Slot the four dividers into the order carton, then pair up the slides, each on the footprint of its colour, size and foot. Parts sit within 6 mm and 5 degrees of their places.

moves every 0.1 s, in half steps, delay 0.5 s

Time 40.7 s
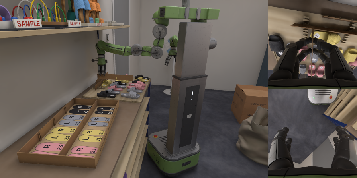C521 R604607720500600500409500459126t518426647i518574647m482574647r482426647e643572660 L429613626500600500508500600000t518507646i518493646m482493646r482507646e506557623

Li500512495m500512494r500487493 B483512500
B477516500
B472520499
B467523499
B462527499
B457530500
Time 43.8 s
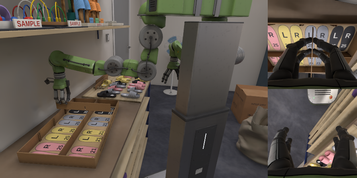C521 R574607565500600500408500460126t518426647i518574647m482574647r482426647e612572503 L398613474500600500509500600000t518507646i518493646m482493646r482507646e475557468

hold
L502502502 B500500500
L502506498
L501508496
L501508496
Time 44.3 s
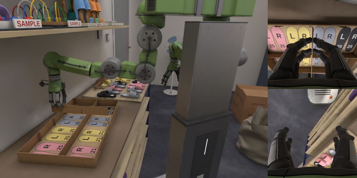C521 R573607558500600500408500460126t518426647i518574647m482574647r482426647e611572498 L397613467500600500509500600000t518507646i518493646m482493646r482507646e473557463

L502508500
L502506502
hold
L504500499
hold
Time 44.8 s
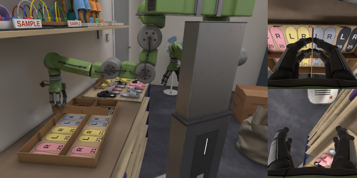C521 R573607559500600500408500460126t518426647i518574647m482574647r482426647e611572498 L397615467500600500509500600000t518507646i518493646m482493646r482507646e473558463

hold
hold
hold
hold
hold
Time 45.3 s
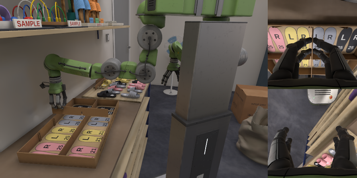C521 R573607559500600500408500460126t518426647i518574647m482574647r482426647e611572498 L397616468500600500509500600000t518507646i518493646m482493646r482507646e473558463

hold
L503500496500500502500
L505504491501498504500
L505506489
L505506491501498504500
L505506493
L505508495502498502500
L503508496
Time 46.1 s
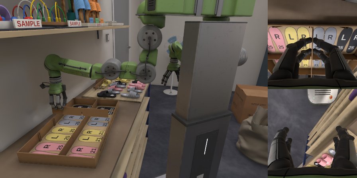C521 R573607559500600500408500460126t518426647i518574647m482574647r482426647e611572498 L397617467499600500509500600000t518507646i518493646m482493646r482507646e474559463

L504510498500500502500
L504508498
L506508499
L506506499500500500500
L506506499
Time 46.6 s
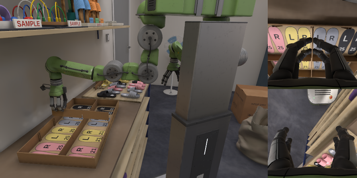C521 R573607559500600500408500460126t518426647i518574647m482574647r482426647e611572498 L397619465497600501507499600000t518507646i518493646m482493646r482507646e476561462

L504506499500500498500
L502510500499500496500
L500510500
L502508500t500492497r500487494
L502502498
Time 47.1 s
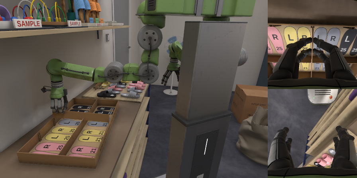C521 R573607559500600500408500460126t518426647i518574647m482574647r482426647e611572498 L398622465497600501507500600000t518507646i518493646m482493646r482507646e477563462

hold
hold
L502498500
Lt500494497i500509496m500509496r500490495
Lt500498499i500503499m500503499r500497499
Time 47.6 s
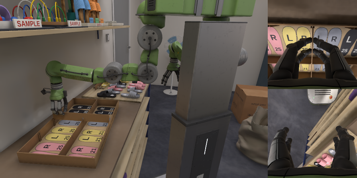C521 R573607559500600500408500460126t518426647i518574647m482574647r482426647e611572498 L398624465499600500507500600000t518507646i518493647m482493646r482507646e476563462

Lt500501500i500499500m500499500r500501500
Lt500501500i500499500m500499500r500501500
Lt500502500i500498500m500498500r500502500
Lt500502500i500498500m500498500r500502500
Lt500502500m500498500r500502500
Lt500502500i500498500
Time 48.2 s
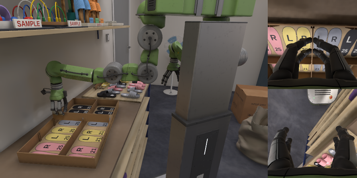C521 R573607559500600500408500460126t518426647i518574647m482574647r482426647e611572498 L398624465499600500507500600000t518508647i518492647m482492646r482507646e476563462

L504498499r500501500
L512498498r500501500
L520498497
L536496495m500499501
L552496495
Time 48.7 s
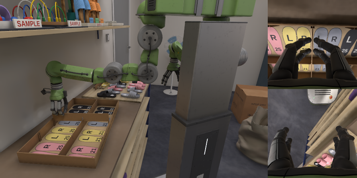C521 R573607559500600500408500460126t518426647i518574647m482574647r482426647e611572498 L398624465499600500507500600006t518511647i518489647m482489646r482510646e476563462

L566498496
L574498495500500498500e562520498
L576498492
L576498492
L568498493
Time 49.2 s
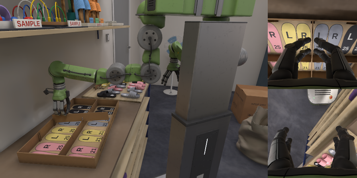C521 R573607559500600500408500460126t518426647i518574647m482574647r482426647e611572498 L403624465498600500507500600007t518512647i518488647m482488646r482511646e480564462

L560498496499500496500
L542498497
L528500498
L514500498
hold
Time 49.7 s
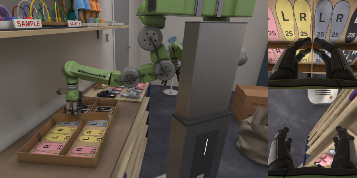C521 R573607559500600500408500460126t518426647i518574647m482574647r482426647e611572498 L421624463498600500507500600007t518512647i518488647m482488647r482511646e497568461

hold
hold
Lt500497500i500504500m500504500r500498501
Lt500495500i500506500m500506500r500496501
Lt500495500r500495500
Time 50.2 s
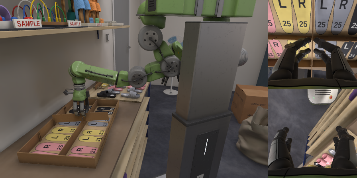C521 R573607559500600500408500460126t518426647i518574647m482574647r482426647e611572498 L429624463500600500507500600007t518512647i518488647m482488647r482511646e506568461

Lt500495500i500505500m500506500r500494500
Lt500497498i500506497m500505497r500495497
Lt500494496i500511494m500510494r500491495
Lt500491495i500515492m500514492r500487493
L500500500500500502500m500513494
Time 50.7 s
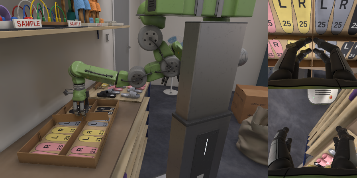C521 R573607559500600500408500460126t518426647i518574647m482574647r482426647e611572498 L429624463500600500507500600001t518508647i518492648m482492647r482509647e506568461

L502502500501500504500i500513494e506512499
L504504499501500506500
L506508499501500508500
L506512499501500510500
L508518499501500510500
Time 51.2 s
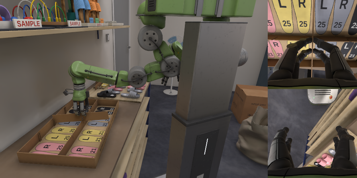C521 R573607559500600500408500460126t518426647i518574647m482574647r482426647e611572498 L429624463500600500507500600000t518508646i518493647m482493646r482508646e506568461

L508520499501500510500
L506520499499500508500
L506522499
L504522499500500502500
L504522498
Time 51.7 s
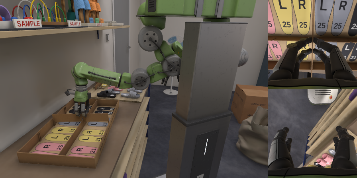C521 R573607558500600500408500460126t518426647i518574647m482574647r482426647e611572498 L430625463493600501507500600000t518507646i518493647m482493646r482508646e510571460

L504522498
L502522500
L502520500
L502516500
L502514500
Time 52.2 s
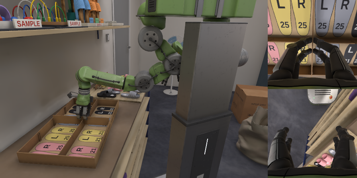C521 R573607559500600500408500460126t518426647i518574647m482574647r482426647e611572498 L430630463488599501508500600000t518507646i518493647m482493646r482508646e515574460

L504510499
L504508499
hold
hold
hold
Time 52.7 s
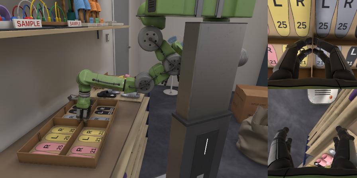C521 R573607559500600500408500460126t518426647i518574647m482574647r482426647e611572498 L430634463488599501508500600000t518507646i518493647m482493646r482508646e515575460

Lt500495498i500507497m500506498r500494498
Lt500499500i500501500m500501500r500499500
Lt500501500i500499500m500499500r500501500
Lt500502500i500499500m500498500r500502500
Lt500502500i500498500r500502500
Lt500503500i500498500m500498500r500502500
hold
Lt500501500i500497500m500498500
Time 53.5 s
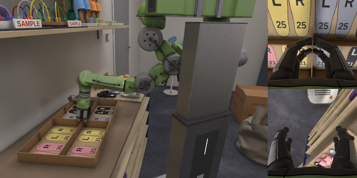C521 R573607559500600500408500460126t518426647i518574647m482574647r482426647e611572498 L431635463488599501508500600000t518508647i518492647m482492647r482509647e515576460

Lm500498500r500501500
hold
L500494498r500501500
L500484498
L502472500e500500500
L502458500t500501500e498502500
L499452508500496500500
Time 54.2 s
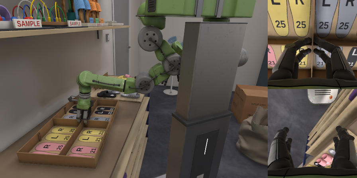C521 R573607559500600500408500460126t518426647i518574647m482574647r482426647e611572498 L431635463488599501508500600007t518512647i518488647m482489647r482511647e515576460

L491454523500488500500
L482466549500474498500
L469482576501458496500
L460492598501448494500
L457498608501442494500
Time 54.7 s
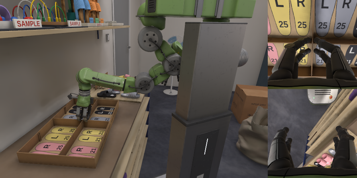C521 R573607559500600500408500460126t518426647i518574647m482574647r482426647e611572498 L431629463488599501507500600008t518512647i518488647m482488647r482512647e514575460

L456498610503440496500
L456498610504438498500
L458498610504438498500
L458498612506438497500
L458498610506438497500
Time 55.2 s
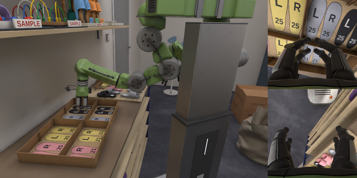C521 R573607558500600500408500460126t518426647i518574647m482574647r482426647e611572498 L424623481492600497475501597009t518512647i518488647m482488647r482512647e500574465

L456500610506438499500
L459504604506442499500
L462508596506448499500
L470512578506456501500
L477514557504466501500
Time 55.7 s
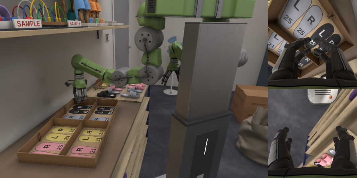C521 R573607559500600500408500460126t518426647i518574647m482574647r482426647e611572498 L413623507497600496431501572009t518512647i518488647m482488647r482512647e484573477

L486512536504478501500
L494508517504488503500
L499506504
Le498512502
hold
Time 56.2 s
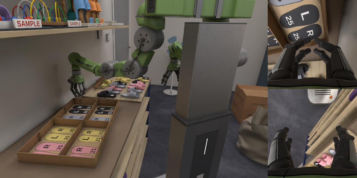C521 R573607559500600500408500460126t518426647i518574647m482574647r482426647e611572498 L402625535501600498404501528009t518512647i518488647m482488647r482512647e466565495

L502500500500500500500
L502498500
hold
B501499500
L504498498 B506495500
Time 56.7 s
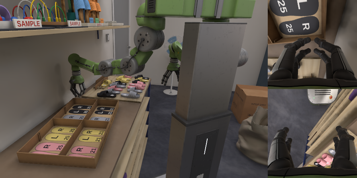C521 R573607558500600500408500460126t518426647i518574647m482574647r482426647e611572498 L400627539500600500402500520009t518512647i518488647m482488647r482512647e465566496

B514490501
B523484501
B531478501
B537473501
B543469501
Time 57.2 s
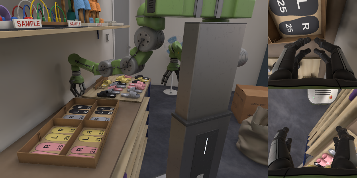C521 R573607559500600500408500460126t518426647i518574647m482574647r482426647e611572499 L400627539500600500402500520009t518512647i518488647m482488647r482512647e465566497

B548466502
B552463502
B554460502
B557459502
B558458502
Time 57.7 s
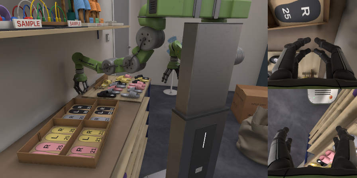C521 R576607576500600500408500460126t518426647i518574647m482574647r482426647e615572519 L404627556500600500402500520009t518512647i518488647m482488647r482512647e469566517

B558458502
B557458502
B555460502
B552463501
B547466501
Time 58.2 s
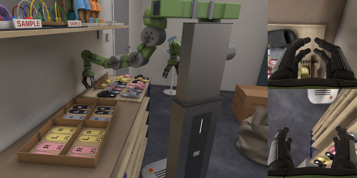C521 R583607610500600500409500459126t518426647i518574647m482574647r482426647e622572554 L411627589500600500402500519009t518512647i518488647m482488647r482512647e476566551

B542470502
B536474502
B530479501
B523484500
B515489500
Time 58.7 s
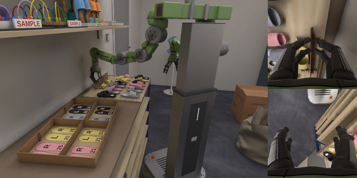C521 R590607646500600500409500459126t518426647i518574647m482574647r482426647e629572588 L418627623500600500402500519009t518512647i518488647m482488647r482512647e483566584

B507495501
hold
hold
hold
hold
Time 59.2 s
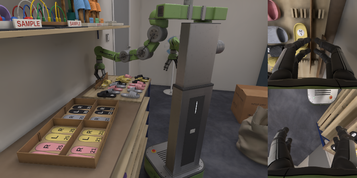C521 R593607666500600499409500458126t518426647i518574647m482574647r482426647e633572605 L421627642500600500402500518009t518512647i518488647m482488647r482512647e487566601

hold
hold
hold
hold
hold
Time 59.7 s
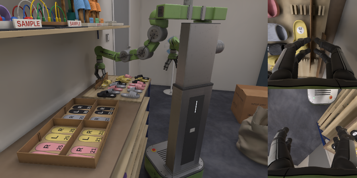C521 R593607665500600500409500458126t518426647i518574647m482574647r482426647e632572606 L421627642500600500402500518009t518512647i518488647m482488647r482512647e486566601

hold
hold
hold
hold
hold
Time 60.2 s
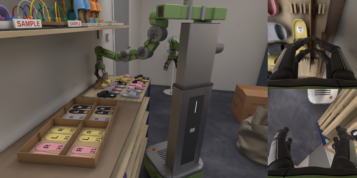C521 R593607666500600500409500458126t518426647i518574647m482574647r482426647e633572606 L421627643500600500402500518009t518512647i518488647m482488647r482512647e486566602

L504496499
hold
hold
hold
L506500501
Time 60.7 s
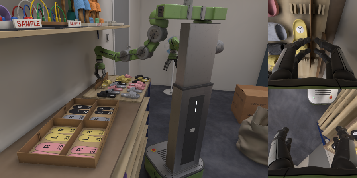C521 R593607666500600500409500458126t518426647i518574647m482574647r482426647e632572606 L421627643500600500402500518009t518512647i518488647m482488647r482512647e486566602

L508502503
L511508507500502500500
L511514507
L509518505
L506520501
L504516499
L502510498
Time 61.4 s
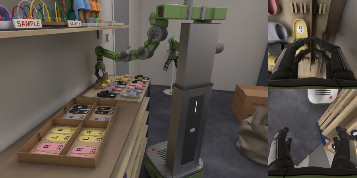C521 R593607666500600500409500458126t518426647i518574647m482574647r482426647e632572606 L422628644500600500402500518009t518512647i518488647m482488647r482512647e487566602

hold
hold
hold
L504498499t500495500i500506500m500505500r500495500
hold
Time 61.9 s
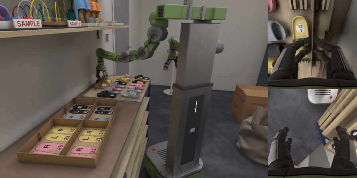C521 R593607666500600500409500458126t518426647i518574647m482574647r482426647e632572606 L423633645500600500402500519009t518512647i518488647m482488647r482512647e488568602

Lt500495500i500506500m500505500r500495500
Lt500497500i500505500m500505500r500495500
Lt500497498i500506497m500505497r500494497
Lt500493496i500511494m500510494r500490494
Lt500491495i500514492m500514493r500486493
Lm500513494
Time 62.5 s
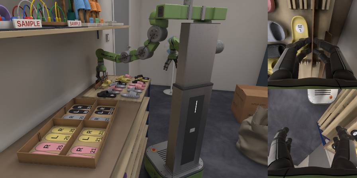C521 R593607666500600500409500458126t518426647i518574647m482574647r482426647e632572606 L423633645500600500402500519001t518509647i518492647m482491647r482509647e488568602

L502492498m500512495r500487494
L504482498
L504466499
L502450500
L502438500
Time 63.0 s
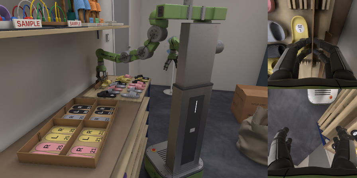C521 R593607666500600500409500458126t518426647i518574647m482574647r482426647e632572606 L423633645500600500402500519000t518508646i518493646m482493646r482507646e488568602

L504438498
L504448485500496500500
L504462465500490500500
L506476435500480498500
L508490402500468498500
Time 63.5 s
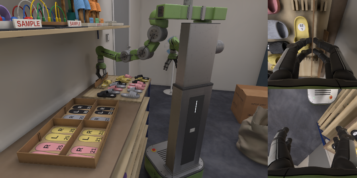C521 R593607666500600500409500458126t518426647i518574647m482574647r482426647e633572606 L423624645500600500402500519000t518507646i518493646m482493646r482507646e488566602

L509496380500460498500
L510498370500458498500
L509498366498456498500
L509500366498456498500
L509500368498456498500
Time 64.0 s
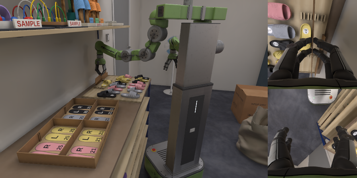C521 R593607666500600500409500458126t518426647i518574647m482574647r482426647e632572606 L424615635500600500400500508000t518507646i518493646m482493646r482507646e489565598

L511500366500456498500
L509500366500456498500
L509500366498456498500
L509500366498456500500
L509498368498456500500
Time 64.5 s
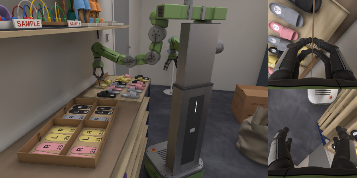C521 R593607666500600500409500458126t518426647i518574647m482574647r482426647e632572606 L426615598501600501406501467000t518507646i518493646m482493646r482507646e497573578

L511498368500456498500
L511498368500456498500
L511498366498456500500
L509498368498456500500
L509498368498456500500
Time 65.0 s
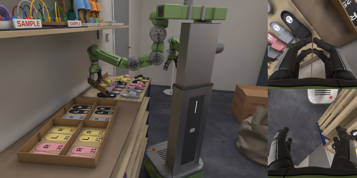C521 R593607666500600500409500458126t518426647i518574647m482574647r482426647e632572607 L427615563501600501426501433000t518507646i518493646m482493646r482507646e501575565

L509498368500458500500
L510500376500460500500
L510504386498462500500
L508508406498468500500
L505508429498476500500
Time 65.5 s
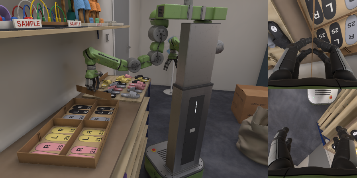C521 R593607666500600500409500458126t518426647i518574647m482574647r482426647e632572607 L429615532501600502455502411000t518507646i518493646m482493646r482507646e500574555

L504508455498486500500
L503506477498492500500
L503504492
hold
hold
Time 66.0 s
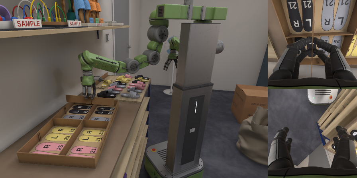C521 R593607666500600500409500458126t518426647i518574647m482574647r482426647e632572606 L431617503501600503487503401000t518507646i518493646m482493646r482507646e495572540

hold
hold
hold
L501498504
hold
hold
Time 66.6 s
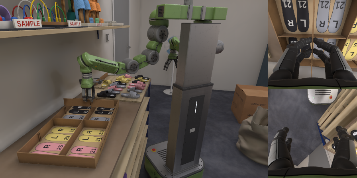C521 R593607666500600500409500458126t518426647i518574647m482574647r482426647e632572606 L431618498500600502492502400000t518507646i518493646m482493646r482507646e494572537

hold
L502500500
hold
L502498500
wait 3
L502500502502500500500
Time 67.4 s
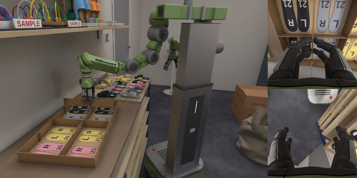C521 R593607666500600500409500458126t518426647i518574647m482574647r482426647e632572606 L431619498501600502492502400000t518507646i518493646m482493646r482507646e494572537

L502500502504498498500
L500502500503498496500
L500502500
L502506502i500512494m500512494
L502508502500500500500
L502510500
L500508500
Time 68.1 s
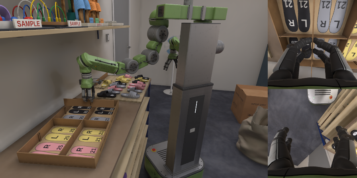C521 R593607666500600500409500458126t518426647i518574647m482574647r482426647e632572606 L431619498502600504493504400000t518507646i518493646m482493646r482507646e493571536

L498506500
L498506502
L500506502500500502500
L502506500501500504500
L506508499501500504500
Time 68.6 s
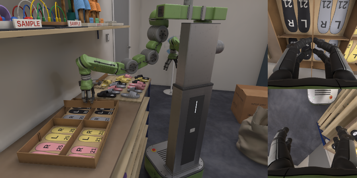C521 R593607666500600500409500458126t518426647i518574647m482574647r482426647e632572606 L431621498503600504493504400000t518507646i518493646m482493646r482507646e493572536

L506510499501500504500
L504512501
L504514501500500502500
L502514502
L502510500
